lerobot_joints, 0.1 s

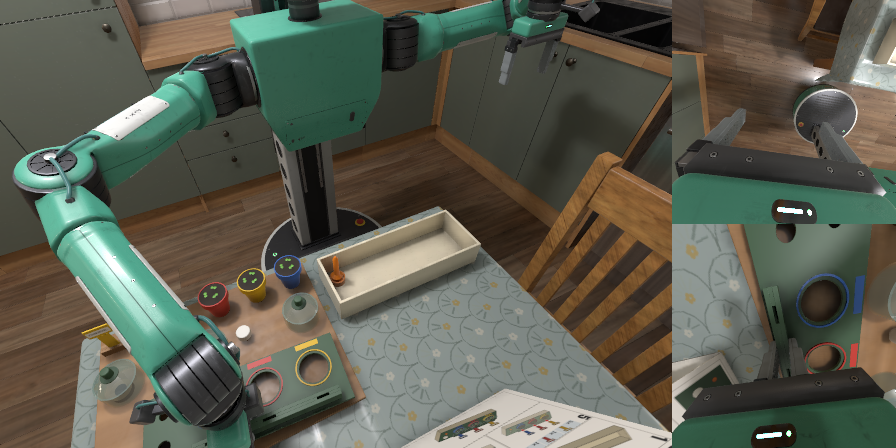R joints 94 46 -108 70 -82 77 -62, 706 -404 43, 0 0 -100, -100 8 0, 15. L joints 96 91 -62 129 112 -115 42, 338 441 285, 0 1 -100, 0 -100 -1, 110. Torso joints 519. Camera 913 -303 635, -66 26 -71, 42 91 -6
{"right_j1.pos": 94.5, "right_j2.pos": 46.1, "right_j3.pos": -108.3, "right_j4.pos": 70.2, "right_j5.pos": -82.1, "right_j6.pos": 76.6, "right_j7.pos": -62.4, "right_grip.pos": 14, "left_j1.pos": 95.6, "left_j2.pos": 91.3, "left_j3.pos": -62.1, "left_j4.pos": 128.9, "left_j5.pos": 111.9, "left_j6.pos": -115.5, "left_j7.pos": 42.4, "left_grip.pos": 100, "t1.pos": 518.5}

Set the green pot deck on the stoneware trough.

{"right_j1.pos": 97.6, "right_j2.pos": 46.5, "right_j3.pos": -107.2, "right_j4.pos": 72.0, "right_j5.pos": -81.5, "right_j6.pos": 80.3, "right_j7.pos": -61.1, "right_grip.pos": 0, "left_j1.pos": 95.6, "left_j2.pos": 91.4, "left_j3.pos": -62.1, "left_j4.pos": 129.0, "left_j5.pos": 111.9, "left_j6.pos": -115.5, "left_j7.pos": 42.4, "left_grip.pos": 100, "t1.pos": 518.7}
